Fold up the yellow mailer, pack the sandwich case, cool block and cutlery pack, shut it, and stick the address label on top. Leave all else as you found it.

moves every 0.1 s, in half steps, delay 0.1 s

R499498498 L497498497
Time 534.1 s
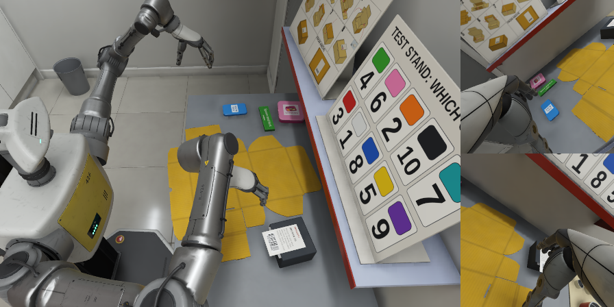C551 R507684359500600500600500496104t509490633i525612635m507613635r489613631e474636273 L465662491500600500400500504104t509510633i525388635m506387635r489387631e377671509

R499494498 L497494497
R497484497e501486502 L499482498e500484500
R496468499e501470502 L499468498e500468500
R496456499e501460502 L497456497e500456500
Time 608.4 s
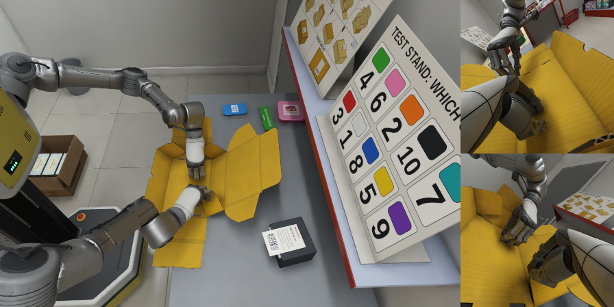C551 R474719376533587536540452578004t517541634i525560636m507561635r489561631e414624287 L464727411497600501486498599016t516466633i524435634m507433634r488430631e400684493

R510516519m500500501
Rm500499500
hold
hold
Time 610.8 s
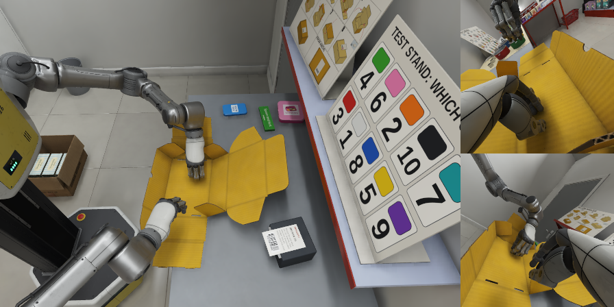C551 R454701352522586546526449582003t517541634i525560635m507560635r489561632e378649249 L464727411497600502486498599016t516466633i524435634m506433634r488430631e400684493

R420518432495482486500e416514464
R414526458494484482500e423504470 Lt500501500m500498501
R407536485495490480500e432496477
R402542504495494478500e438496482
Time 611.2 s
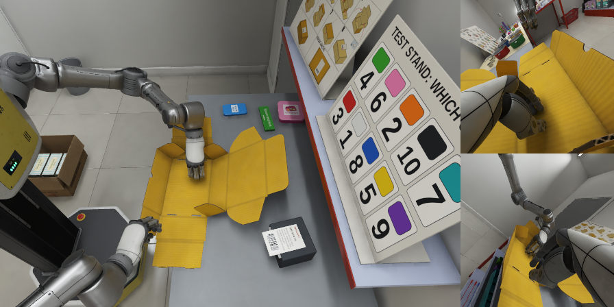C551 R437706338528584546509450586003t517541634i525560635m507560635r489561632e359650240 L464727411497600502486497599016t516466634i524435634m506433634r488430631e400684493

R400546512495494478500e444494484
R420554521496496483500e474506496 Lt500498500i500497501
R450566533497496489500e507526504 Lt500497500i500498501m500498501
R483570549e554528516 Lt500497500
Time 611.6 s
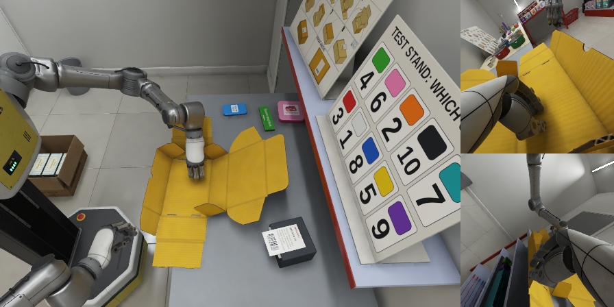C551 R417716340540581544499453588003t517541634i525560635m507560635r489561632e348649237 L464727411497600502486498599016t516466633i524435634m506433634r488430631e400684492

R510566560500500498500e597514531
R534542552500500500500 Lt500498500
R550516531 Lt500499500i500497501
R557498510
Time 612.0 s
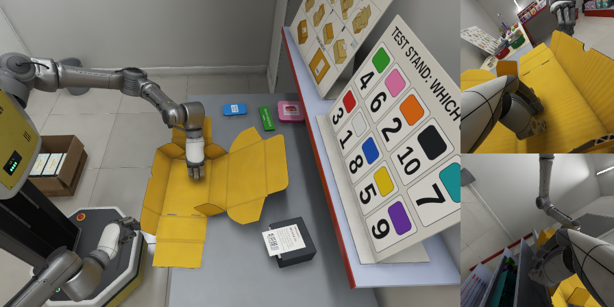C551 R419729351541579544496453588003t517541634i525560635m507560635r489561632e364654242 L464727411497600502487498599016t516466634i524435634m506433634r488430631e400684492

R560490492501500504500 Lt500500501
R560482492501500513500r500499499
R561474505503500521500 Lt500501500m500498501
R563470520503498528500
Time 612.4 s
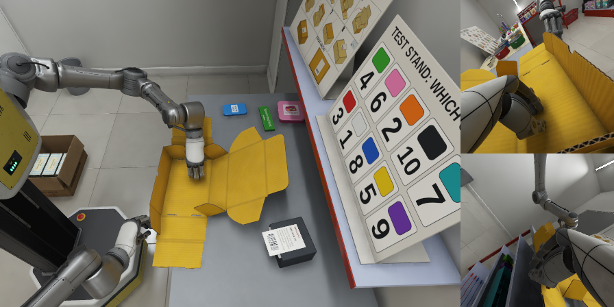C551 R431728351537581545498452588003t517541634i525560635m507560635r489561632e367660245 L464727411497600502487498599016t516466634i524435634m506433634r488430631e400684493

R561470530504496532500 Li501497501
R554470538505494530500
R549472543503492528500r499502501 Lt500497500i500498501m500498501
R539480551502490525500r500501501e568508550 Lt500496500
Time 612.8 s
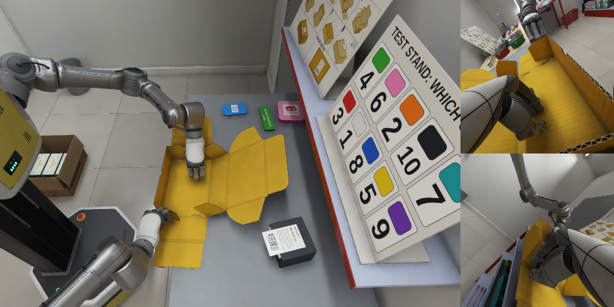C551 R443722357517586549506450586003t517541634i525560635m507560635r489560631e379663251 L464727411497600502487498599016t516467633i524435634m506434634r488430631e400684493

R527488558498486522500
R507498562495482519500
R491508560491478518500 Lt500498500
R476518556489478518500i501502500 Lt500499500i500498501
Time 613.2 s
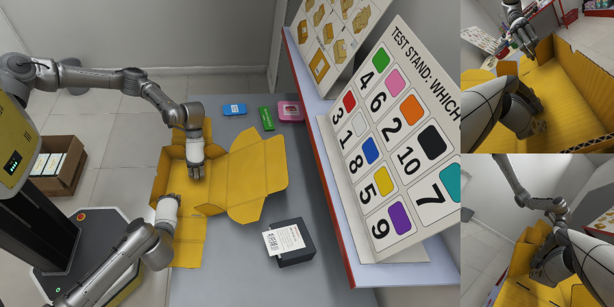C551 R448719369497587549505451587003t517541634i524558635m507560635r489561632e392665262 L464727411497600502487498599016t516466634i524435634m506433634r488430631e400684493

R469522550490480516500i501503501e542504548 Li501497501
R475518533493488511500 Lt499500500
R488506514497496503500 Lm500498501
hold
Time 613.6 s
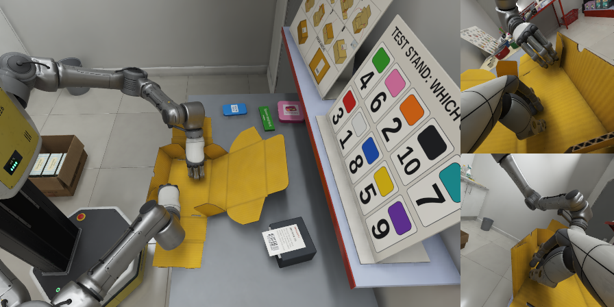C551 R442723378480589542498457590003t517541634i525560635m507560635r489561632e401666272 L464727411497600502487498599016t516466634i524435634m506433634r488430631e400684493

Ri500503501
R500498498 Lt500499500
R510476478504510493500 Li500498501
R519444451510520484500
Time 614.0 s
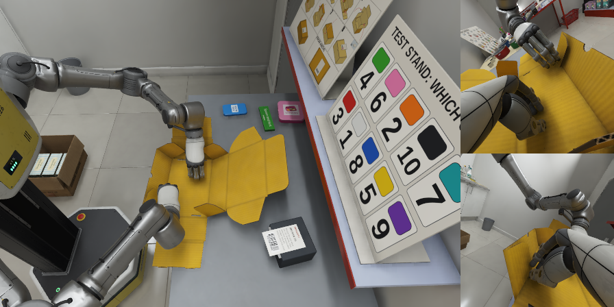C551 R441723378480589541498458591004t517541634i525561636m507560635r489561632e401666272 L464727411497600502486498599016t516466633i524435634m506433634r488430631e400684493

R509418457508522475500e453446434 Lt500498500
R487410484503520472500i500499499e466420448 Lt500498500
R456432503502512476500i500498499e469426459 Lt500498500
R426468506504504484500e466448464
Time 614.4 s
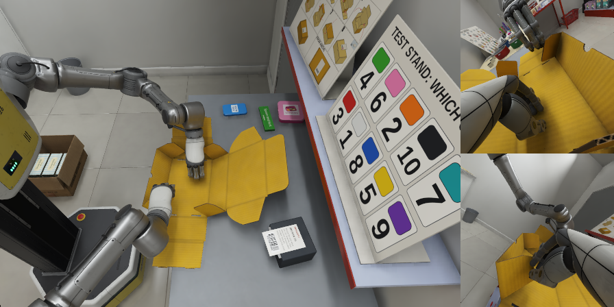C551 R442706371504588547504453588004t517541634i525561635m507560635r489561632e390650257 L464727411497600502487498599016t516466633i524435634m506433634r488430631e400684493

R408500504505498489500 Lt500499500
R401516502504496493500 Li500497501
R417528502502498492500
R443532504502498490500e505462503 Le497510497
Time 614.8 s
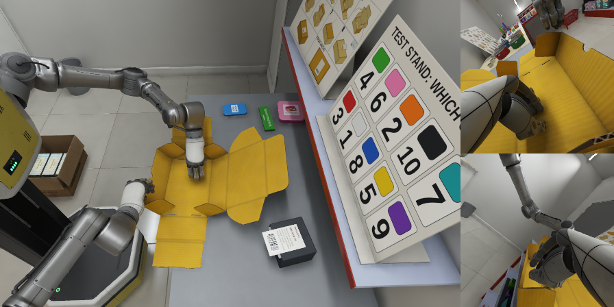C551 R426705372511587549500451587004t517541634i525560635m507560635r489561632e385644253 L464727411497600502487498599016t516466633i524435634m506433634r488430631e400684493

R457532506502498490500e529444524
R466542504499502487500e544442538
R475570500497504479500e556470549
R493584496495506472500e552508546 Li501498501
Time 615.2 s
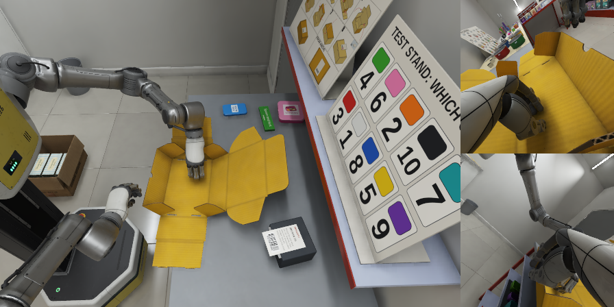C551 R416713372518584550496450586003t517541634i525560635m507560635r489561632e389633256 L464727411497600502487498599016t516466633i524435634m506433634r488430631e400684493

R517552496496504476500e532516529
R538512497e509506506 Lt500498500
R550484496500500506500e492506492
R540478488502500517500
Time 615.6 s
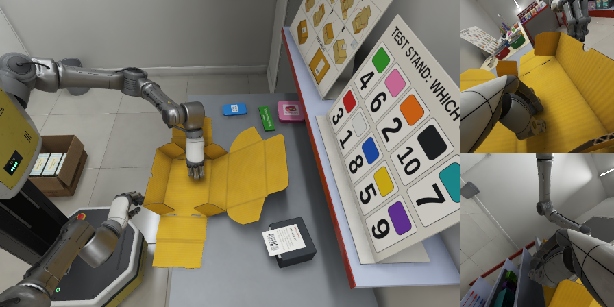C551 R419724371533581548491452587003t517541634i525560635m507560635r489561632e396634262 L464727411497600502486498599016t516466633i524435634m506433634r488430631e400684493

R503486464 Lt500499500
R473494446503506505500 Li500497501
R475496450515518512500
R490496465526526521500
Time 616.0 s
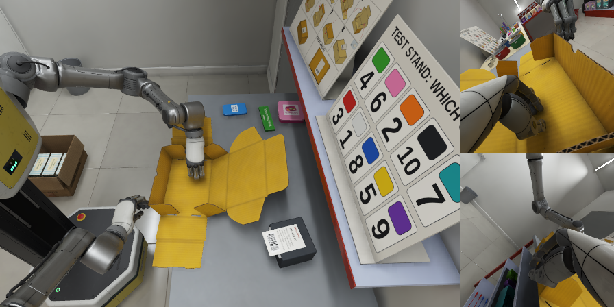C551 R421721364526583549496451587003t517541634i525560635m507560635r489561632e385638253 L464727411497600502486498599016t516466633i524435634m506433634r488430631e400684493

R501494471530530526500
R503494470532530527500
R504494468530530526500
R506494468530530526500
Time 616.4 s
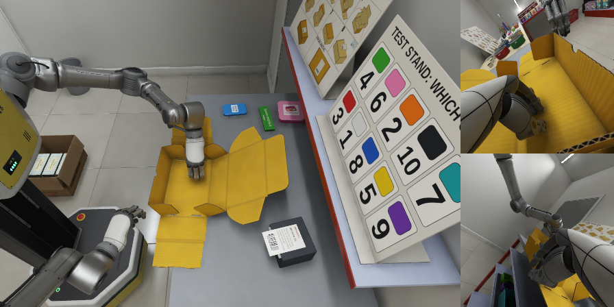C551 R420719356523576561526434571003t517541634i525560635m507560635r489561632e374642246 L464727411497600502487498599016t516466633i524435634m506433634r488430631e400684493

R505492470530530526500
R503494470530530526500
R504494468530532526500
R504494468530532526500
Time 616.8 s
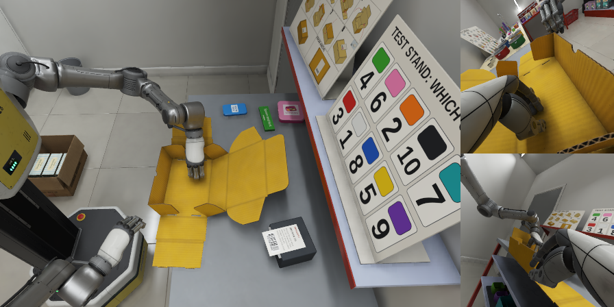C551 R421717350523566571550429550003t517541634i525560635m507560635r489561632e370644244 L464727411497600502487498599016t516466633i524435634m506433634r488430631e400684493

R503494470529530526500
R503494470529530526500
R503496472529530526500
R499502473531528524500
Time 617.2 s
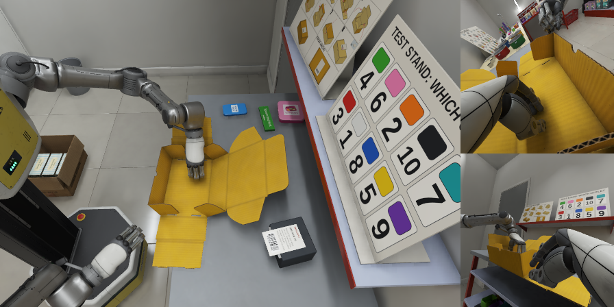C551 R423715342529553579575435516003t517541634i525560635m507560635r489561632e364645241 L464727411497600502487498599016t516466633i524435634m506433634r488430631e400684493

R492512473533524523500
R486522474538520522500
R480534474540518520500e497546503
R479536478537514516500
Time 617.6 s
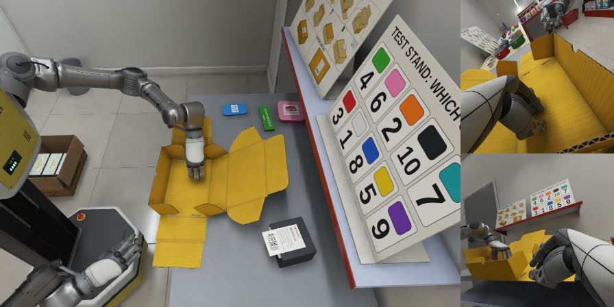C551 R421717337535539585584447490003t517541634i525560635m507560635r489561632e362650241 L464727411497600502487498599016t516466633i524435634m506433634r488430631e400684492

R488522491523508508500
hold
hold
hold
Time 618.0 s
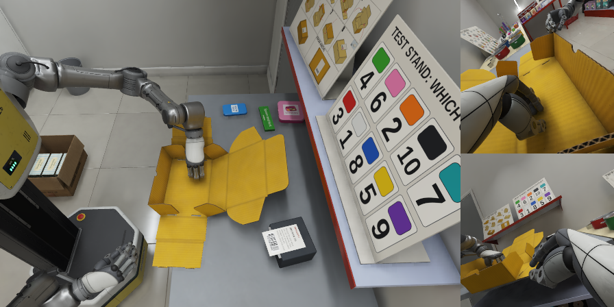C551 R419721334538526589587457475003t517541634i525560635m507560635r489561632e361657242 L464727411497600502487498599016t516466633i524435634m506433634r488430631e400684493

hold
hold
R500498500
R502498500
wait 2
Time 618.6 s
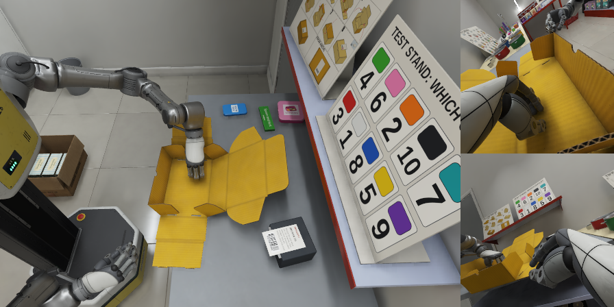C551 R419721334538527589587457476003t517541634i525560635m507560635r489561632e361656241 L464727411497600502487498599016t516466633i524435634m506433634r488430631e400684493

R495520495516506508500
R495544488535512515500
R511562497541514517500
R533570506539512516500
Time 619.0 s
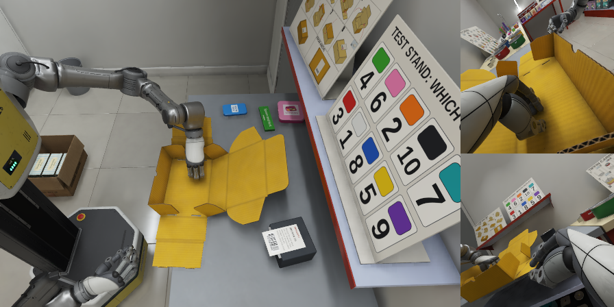C551 R419727332541515590588468465003t517541634i525560635m507560635r489561632e361662243 L464727411497600502487498599016t516466633i524435634m506433634r488430631e400684492

R551560511533510515500e534570537
R559540511524506512500e539544535 Lt500498500i500498501
R564518508516504510500 Lt500498500
R563502506510502511500 Lt500498500
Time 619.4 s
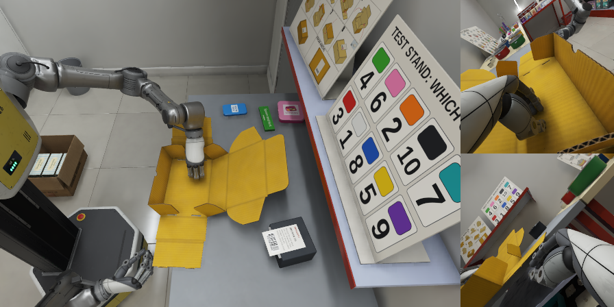C551 R430737334545498589588486455003t517541634i525560635m507560635r489561632e368677250 L464727411497600502487498599016t516466633i524435634m506433634r488430631e400684493

R544482505504500507500
R522464503501498502500 Lt500499500
R507452504500496502500 Li501497501
R505446505496494499500e505456487
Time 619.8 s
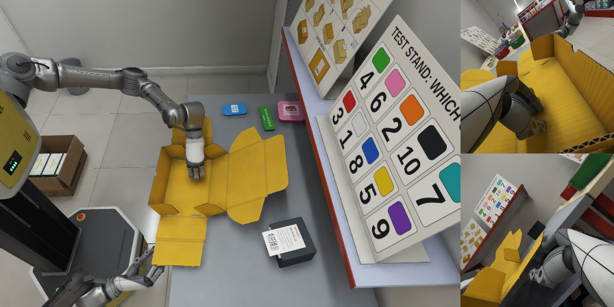C551 R438732335545496589589491455003t517541634i525560635m507560635r489561632e371675251 L464727411497600502487498599016t516466633i524435634m506433634r488430631e400684493

R507440506486490490500e506446485
R511434505474484481500e504438484
R515432508467480477500i500502501
R516434510463478474500
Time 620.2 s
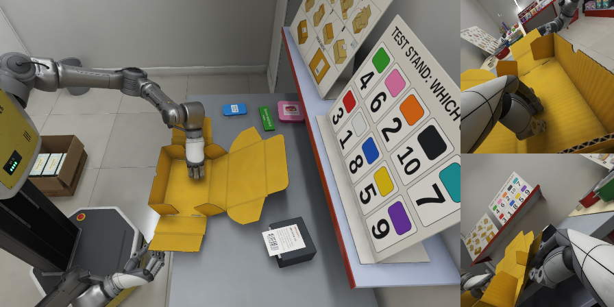C551 R440720336537505593591478465003t517541634i525559635m507560635r489561632e372663248 L464727411497600502486498599016t516466633i524435634m506433634r488430631e400684493

R515444516466476473500
R515456520468476471500i501502501
R516464525468476471500
R516466527468476471500
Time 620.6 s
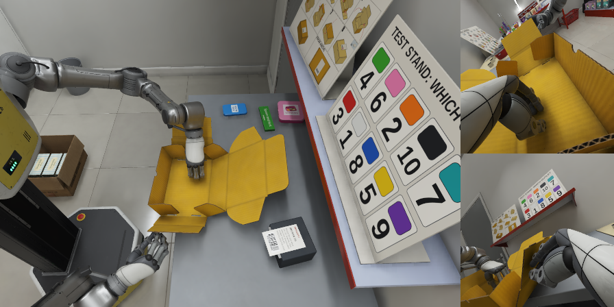C551 R443709340522526594587451494004t517541634i525560636m507560635r489561632e372650246 L464727411497600502486498599016t516466633i524435634m506433634r488430631e400684493

R515468529468474471500
R517472529469474469500
R517476529472474470500i500501500e531480516
R517480529475474469500
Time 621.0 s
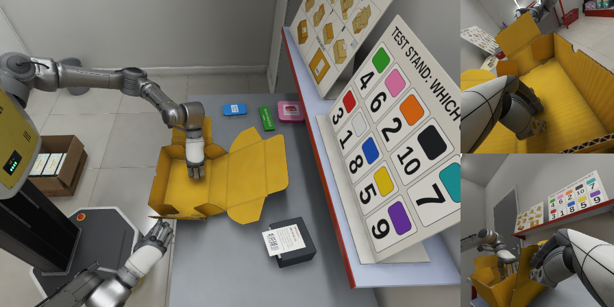C551 R446704345513542590574436519004t517541634i525560636m507560635r489561632e375646246 L464727411497600502486498599016t516466633i524435634m506433634r488430631e400684493

R517482529473472468500 Lt500498500
R519484530475472469500
R523488531477472467500i501502500
R530492530482470466500i501503500
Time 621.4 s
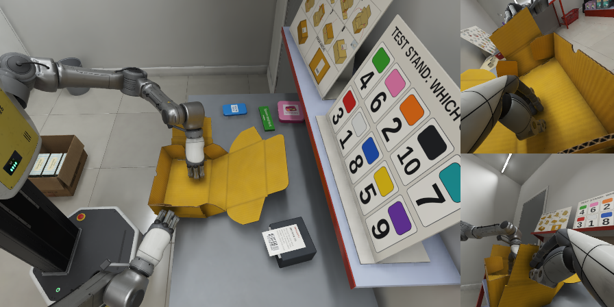C551 R449701351507556583551427546003t517541634i525559635m507560635r489561632e382642250 L464727411497600502486498599016t516466633i524435634m506433634r488430631e400684493

R534494529484470467500
R532496529484470467500i500503501
R529496532484470467500e556486547 Lt500499500
R526498537485474469500i500500501
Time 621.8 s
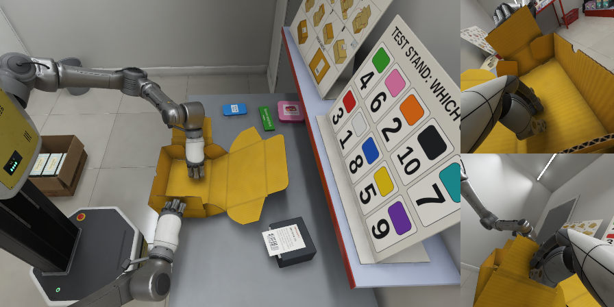C551 R456701356504565576519425563004t517541634i525562635m507560635r489561632e392641258 L464727411497600502486498599016t516466633i524435634m506433634r488430631e400684493

R518498552490484481500i500499500
R510500560496494493500i500499500
R504500542
R502500517
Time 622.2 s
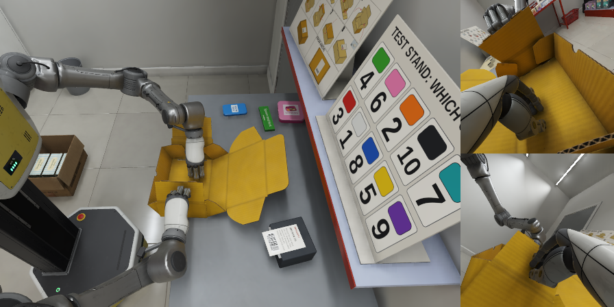C551 R459701366504569572503428569003t517541634i525558635m507560635r489561632e401640267 L464727411497600502486498599016t516466633i524435634m506433634r488430631e400684493

hold
Ri500503501
R499498498i500503501
R499496473500502502500
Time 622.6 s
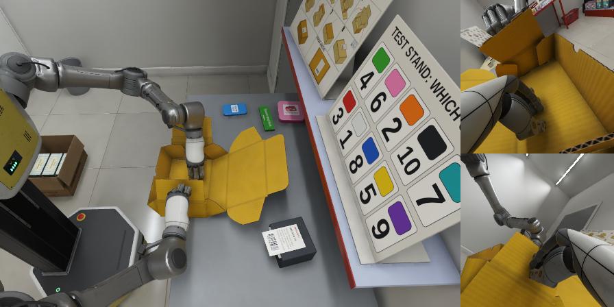C551 R459701367505569572503428569003t517541634i525559635m507560635r489561632e402640268 L464727411497600502486498599016t516466633i524435634m506433634r488430631e400684493

R497494446501502504500i500504501
R497496431501504504500e479486478 Lt500498500i500498501e497510495
R497500429500506506500i500501500 Lt500498500
R497506431500506508500i500499500 Lt500498500
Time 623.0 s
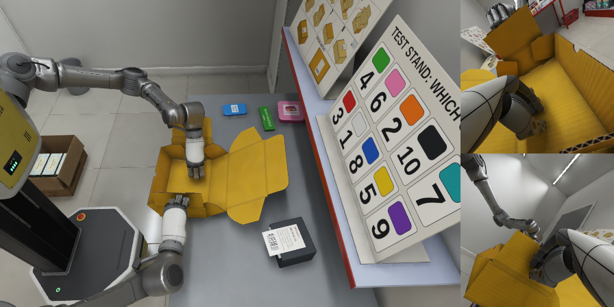C551 R459700355505569573507427568005t517541634i525562636m507560635r489561632e397638263 L464727411497600502486498599016t516466633i524435634m506433634r488430631e400684493

R496514433498508510500i500498499 Lt500498500
R497520439496508507500i500498500
R497524446492506506500 Lt500499500
R498528450490504506500
